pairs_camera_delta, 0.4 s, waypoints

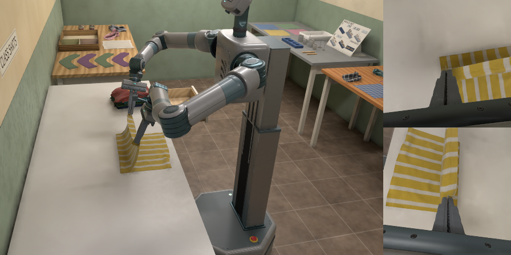R -326 -83 1906, -13 99 -1, -95 -13 -28, 2. L -253 59 1657, -41 84 35, -24 -48 85, 2. Base. Camera 1805, 4 -87 -49

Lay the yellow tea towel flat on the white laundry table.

R: position x=+91 y=+66 z=+64 rotation rx=-5.8 ry=-2.8 rz=+9.1 grip=+1 | L: position x=+92 y=+67 z=+64 rotation rx=-3.3 ry=-6.5 rz=+11.6 grip=+2 | base forward=+0 left=+0 turn_left=+0.0
